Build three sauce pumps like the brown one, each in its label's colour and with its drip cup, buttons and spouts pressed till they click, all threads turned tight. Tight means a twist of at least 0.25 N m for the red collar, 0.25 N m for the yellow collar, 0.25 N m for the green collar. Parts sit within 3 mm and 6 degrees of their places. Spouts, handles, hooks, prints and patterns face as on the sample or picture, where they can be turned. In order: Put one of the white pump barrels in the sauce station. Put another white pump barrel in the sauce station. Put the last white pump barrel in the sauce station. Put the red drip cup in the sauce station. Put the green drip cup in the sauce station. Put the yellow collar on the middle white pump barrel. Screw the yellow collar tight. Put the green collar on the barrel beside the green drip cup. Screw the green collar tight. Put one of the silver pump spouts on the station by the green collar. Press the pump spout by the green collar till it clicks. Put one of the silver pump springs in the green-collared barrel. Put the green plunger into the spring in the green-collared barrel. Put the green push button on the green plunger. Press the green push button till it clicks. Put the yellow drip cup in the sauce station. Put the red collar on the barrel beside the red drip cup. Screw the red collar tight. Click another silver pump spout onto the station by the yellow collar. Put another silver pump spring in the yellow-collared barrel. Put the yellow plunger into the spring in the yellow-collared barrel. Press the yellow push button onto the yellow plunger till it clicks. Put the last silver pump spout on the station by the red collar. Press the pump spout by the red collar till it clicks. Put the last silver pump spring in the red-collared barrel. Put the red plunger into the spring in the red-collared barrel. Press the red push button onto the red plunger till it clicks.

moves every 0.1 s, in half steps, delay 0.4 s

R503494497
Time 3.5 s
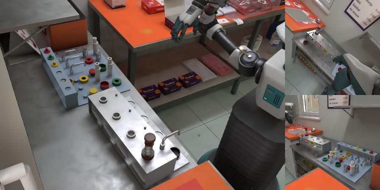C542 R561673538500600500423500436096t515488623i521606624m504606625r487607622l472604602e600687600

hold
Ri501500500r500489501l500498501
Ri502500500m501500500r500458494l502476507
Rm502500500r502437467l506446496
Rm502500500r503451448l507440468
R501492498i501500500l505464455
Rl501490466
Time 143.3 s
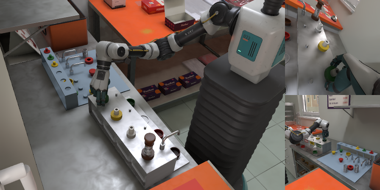C542 R469732493500600501499501400056t515511624i524583625m507582625r490541565l478540559e537698550

R506494500500466500500t500505500i499497500m500498500r500500499
Rt500511499i499495500m500495499r500500497l500500498
Rt501515498i499493499m500494499l501500497
Rr500500497
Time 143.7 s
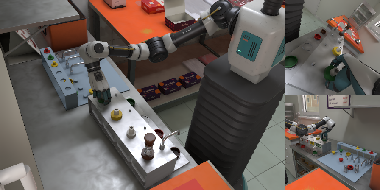C542 R468732493499600499559500419047t515515624i524577625m506577625r490540566l479539559e527688531

R502496499502512499500t501514498i500493499m500492499r500500497l501501497
R502498499502544499500t501513498m500493498r500500497
R502498499501576502500t501511498i500495499m500494498r500500497l500500498
R504496501499596502500t500509499i499496500m499496499r500500497l500500498
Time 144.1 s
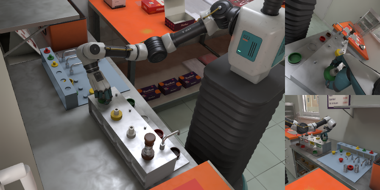C542 R468732493499600500562500421043t515517624i523575625m506576625r490540563l479539557e527687530

R504496501498606501500t500507499i499497500m499497500r500501498
R504498501500608500500l500501499
R504498499500608500500t502505499i499497499r499502500
R504498499500608500500t502504499i500498499m500497499l500501501
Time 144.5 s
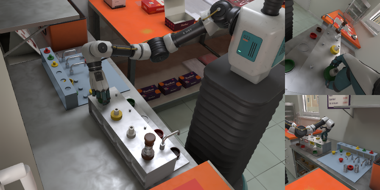C542 R468732493499600501522501402043t515517624i524575625m507576625r491540559l479539554e533695544

R504498499500608500500t503504500r500500502
R502498499501610502500t503508500i500496500m500495499l500500501
R502498499501608502500t503512498i499493499m500492498r500501500
R504498499501608502500t502515498i499492499m500491498r500501498l500500499
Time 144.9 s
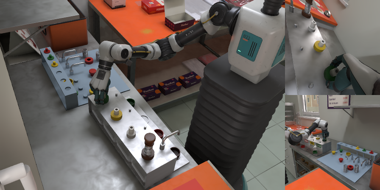C542 R469732493501600501450501414044t514517624i524576625m506576625r490542558l479541553e544704555

R504498499502610499500t502513498i499493499m500492498r500501497l500501498
R502498499502610499500t501511498i499494499m500493498
R502498499502610499500t501509499i499495499m500494499r499501498l500501498
R504496499502610499500t501508499m500495499
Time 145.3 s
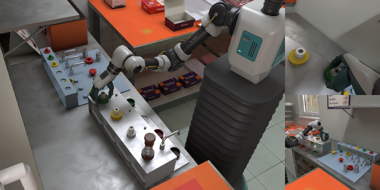C542 R468732493500600500404500472043t515518624i524575625m506576625r490542559l478541554e554714541

R504496499502610499500
R504496499502608499500m500494499
R504496499502598499500t501507499i499496500m500495499
R504496499502530499500t501503500i500499500m500498500
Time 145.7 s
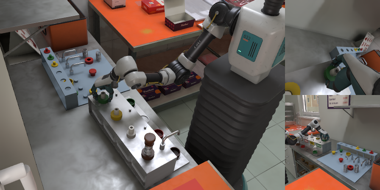C542 R468732493501600499411501546043t515517624i524576625m506576625r490543556l478542551e555713519

R504496499502448499500t500499500i500501500m500501500
R504496501500398500500t500497500i500503500m500503500
R504496501500386500500t499502500i500499500m501498500r501497510l501497509
R502496501501384502500t500505500l501497508
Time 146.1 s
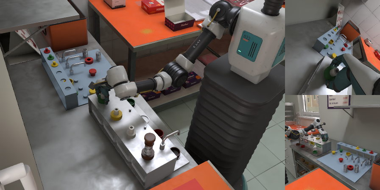C542 R468732493500600499449501586044t515517624i524576625m506577625r489543556l478542551e550705508

R504496499501394502500t500511499i500494500m500494499r500499505l501499505
R504496499501464502500t500515497i499493499m500493498r500500497l501501498
R502496499500550500500r500500497
R501496498500604500500t499511498i499494499m500495498r500500497
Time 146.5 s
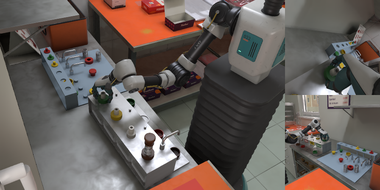C542 R468732493501600500404501529045t516517625i524577625m507577626r490540564l479539558e556714523

R501496498500616500500t499509499i499496500m499496499r500500497l500500498
R502496499500616500500t500508499l500500498
R502496501502610499500t503508499r500500497l500500498
R505494503502576499500t503507499i500497499m500496499l500501498
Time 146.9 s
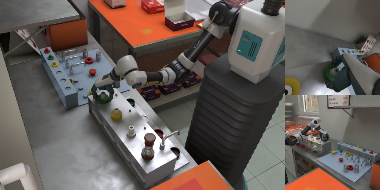C542 R469732493501600500409501541043t515518624i524576625m507577625r490540562l479540556e556713520

Rt505506499r500501498
R504494501500506500500t505505500i499497500m500497500r499502500
Rt505507500i499497500m500497500
Rt505511499i499494499m500496499r500501500
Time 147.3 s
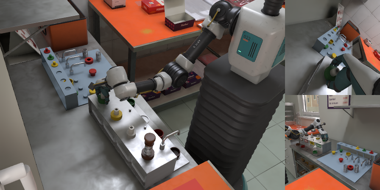C542 R468732493501600500458500591043t512518624i524576626m506577625r490540558l479540553e548703506

Rt504509499i499495499m500497499r500501499l500501499
Rt504507499i499497499m500498499
R499494498t505505500m500499500
Rt504504500i499498500r500500501l501499501
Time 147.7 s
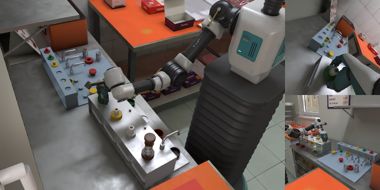C542 R469732493501600500460500592043t514518624i524576625m506576625r490542557l478542552e548702506

Rt505506500i499496500m500498500r500499502l501499502
Rt504507499m500497499r500500501
hold
Rt504505499i500497499m500498499
R499496498500480500500t502503500i500498500m500499500
R499496498498438501500t500501500i500499500m500500501
R500496500498402501500t500498500i500502500m500502500
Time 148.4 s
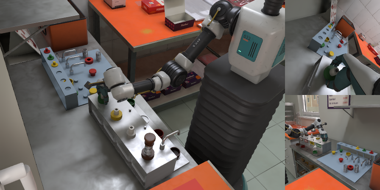C542 R469732493501600500461500592043t514518625i523577626m506576625r490542559l479541553e548702506

R504496501500386500500t499496500i500504500m500503500
R504496501501386502500t500502500i500498500m500497500r500499504l500499504
R504496501501382502500t500506499m500497499r500498507l500498506
R504496501501402502500t501511498i500494499m500494498r500499504l500499503
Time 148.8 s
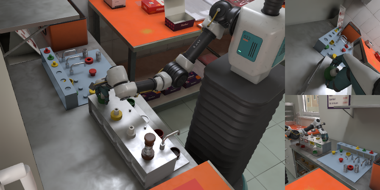C542 R468732493501600500430501571046t515517625i523577625m506578626r490542559l479541553e552708512

R504496501498448501500t500516497i500494499m500494498r500500498l500500498
R502498499498484501500i500494499r500500497l501501497
Rt497515498i500493499m500494499r500500497
Rr500500497l501501498
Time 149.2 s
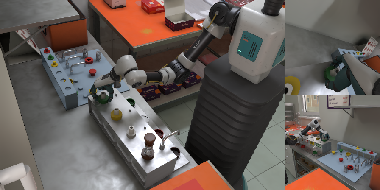C542 R468732493500600501400500502044t517517624i523576625m506576625r490541564l479539558e556715530

R501496498500504500500l500500498
R500498500500540500500t498513498r500501497l500500498
R500498500500582500500t498511498i499495499m501496499l500500498
R501498498500610500500t500510499i499497500r500501498l500501498
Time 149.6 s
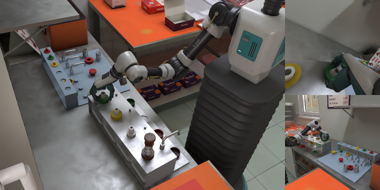C542 R468732493500600501400500495043t516518624i524576625m505576625r490541560l479540555e556715533

R501498498502616499500t505508499i499498500m500498500
R502498499500500500500t509507500i499498500r499501499
Rm499496499r499501500l500500501
Rt505506499r500500501
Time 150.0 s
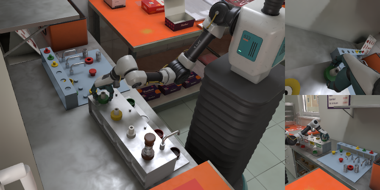C542 R468732493501600500409501541043t509518624i524575625m507576625r490542557l479541552e556713520

Rt498507499
hold
Rt497507499
R502494501t499519496i499492499m500491498r500500501l501499501
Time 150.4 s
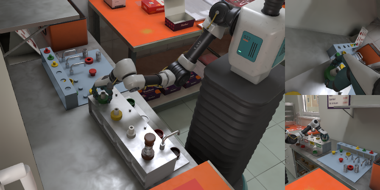C542 R468732493501600499409501541043t518518625i524576625m506577625r490542557l478541552e556713520

R505492503501500502500t501535490i499484497m500483495
Rt502545482i498478494m500477492r499500500l501500500
Rr500501498l500501499
R503492503502512501500t502545481i497476493m500475491r500501498l500501498
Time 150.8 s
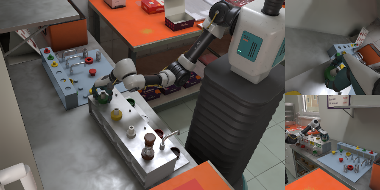C542 R468732493501600500409501541042t517518624i523575625m506577625r490542558l478541553e556713520

R503492503502532501500r500501498
R503492503502548501500m499475491
R504492505501552502500
R504492505501554502500t507544482i497478494
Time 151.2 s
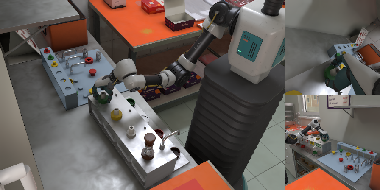C542 R468732493500600500410500543040t517520624i524575625m507576625r490543557l478541552e556713519

R506492507502554499500t509542483i497480494m498475491
R506492507502544499500t512540485i496482495m498476492
Rt514537488i495484496m497478493
R509492508t517534489i495486496m497479493
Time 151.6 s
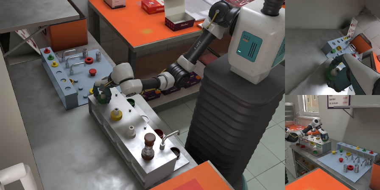C542 R468732492500600500428500570040t509520624i525573625m508577626r490543556l478541551e553709512

Rt518533490i495487497m497480494
Rt518531491i495487497m498481494
R508492506502504499500t513522495i497491498m499487496
R508490506502492499500t503507499i499497499m500496499
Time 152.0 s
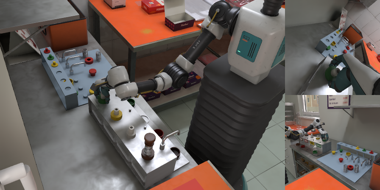C542 R468732492500600500441500581040t507520624i526572625m507577626r490543556l478541551e551706509

R506490507502482499500t498499500i500501500m501501500
R506490507501486502500t498497500i499503500m501504500
Rt498495499i499504500m501506500r500500501
Rt502487499i499513500m500511500r500498504l500499504
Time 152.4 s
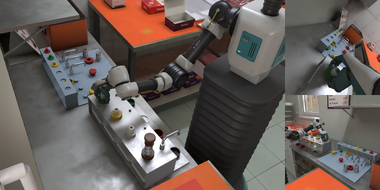C542 R468732492500600500438500579041t510519624i527574625m506577626r490543556l478541551e552707510

Rt505490500i498509500m499505500r500499503l500499503
Rt505496501i498504500r500498506l501497504
Rt504502501m500498500r500499505l501499504
Ri499499500r500499505l500500504
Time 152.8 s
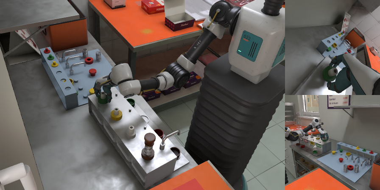C542 R469731494499600500434499575056t509511624i526581626m507584626r490542558l478541552e553708511

R506496498r500500502
Rr500500502l500500502
hold
hold
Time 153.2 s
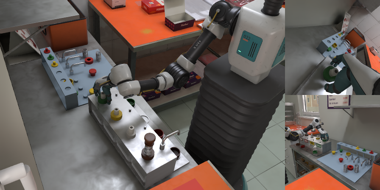C542 R468731493500600501434499575062t514508625i524585626m507585626r490540564l479539558e552708511

R502478501500498500500
R504460507500494500500
R506456521500482500500
R510466535500470500500
R513470546502462501500
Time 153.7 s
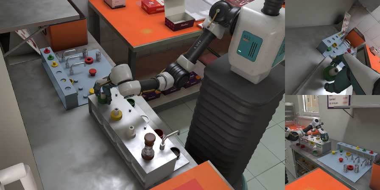C542 R469731493500600501434499575061t515508625i524585626m507585626r490540566l478539560e553708511

R512470551502460501500
R509474552501462502500
R504476549501462502500
R500482544502460501500
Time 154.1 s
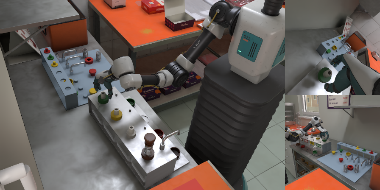C542 R470724498500600500423499564061t515508625i524585626m507585626r490540566l478539560e553711519

R496488538503460503500
R493494535504460505500
R493498535505462505500
R490502536505462503500
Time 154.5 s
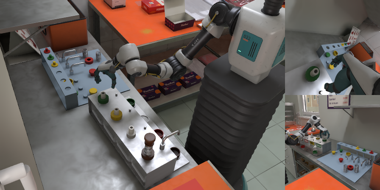C542 R470719508498600501409498540061t515508625i524585626m507585626r490540566l478539560e552712538

R486506539505462503500
R485510542502462501500
R487514541502460501500
R486518537502460499500
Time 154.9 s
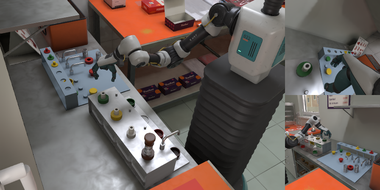C542 R468719516495600504401494513061t515508625i524585626m507585626r490540566l478539560e551708560

R488520530502462499500
R490520522502470499500
R495516512502478499500
R497508505500488500500
